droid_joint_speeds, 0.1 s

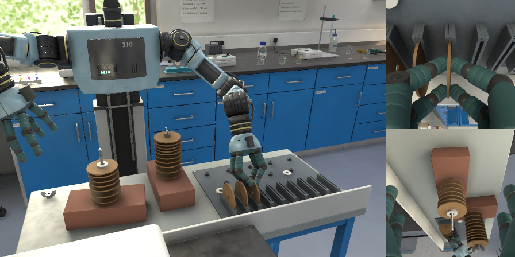R joints 119 56 -116 91 -57 73 38, 523 -231 224, 7 37 -93, -99 17 0, 112, tips 19 -66 131, 19 66 131, -19 66 131, -19 -66 131. L joints 36 41 -34 92 37 -74 -62, 614 288 63, 53 1 -85, 0 100 0, 0, tips 18 5 129, 19 -9 130, -19 -9 130, -19 5 131. Torso joints 679. Base. Camera 1255 -88 534, -87 28 -39, 31 95 0

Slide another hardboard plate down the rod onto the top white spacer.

[0.00, -0.01, 0.00, -0.01, 0.00, 0.00, 0.00, 0.00, 0.000, 0.000, 0.000, 0.000, 0.000, 0.000, 0.000, 0.000, 0.000, 0.000, 0.000, 0.000, 0.27, 0.02, 0.07, 0.15, 0.14, -0.39, 0.01, 1.00, 0.000, 0.000, 0.000, 0.000, -0.010, 0.004, 0.000, 0.000, 0.000, 0.000, 0.000, 0.000, 0.000, 0.000, 0.000, 0.00]
